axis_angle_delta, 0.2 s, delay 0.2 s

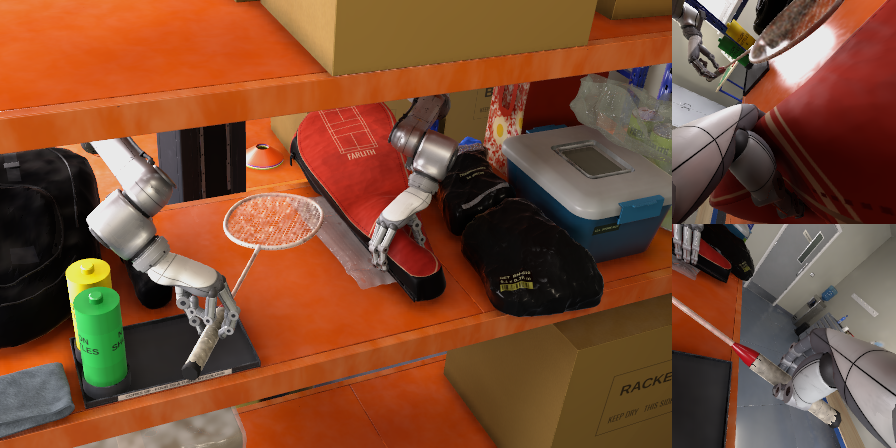R 740 -634 140, 22 0 -98, 78 61 17, 19, tips 17 41 134, 25 76 136, 7 76 135, -11 46 60. L 710 -110 28, 22 -1 -98, 18 98 3, 94, tips 9 7 133, 24 -103 135, 6 -104 135, -11 -107 131. Base. Camera 1613 -1273 1064, -57 61 -55, 70 71 5

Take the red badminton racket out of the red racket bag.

right position: -0.1 3.5 -0.9; rotation: 0.16 0.15 0.98 5.8; gripper: 0.4; thumb: 0.6 4.3 -2.5; index: -0.2 -2.4 -0.8; middle: -0.1 -2.1 -0.8; ring: 0.0 -0.1 0.1
left position: -0.1 0.1 -0.8; rotation: -0.88 0.47 -0.06 1.5; gripper: 10.4; thumb: -0.3 2.3 -0.9; index: 0.0 -2.8 -1.3; middle: 0.0 -2.3 -1.0; ring: 0.0 -2.2 -1.0
base: 0.0 0.0 0.0
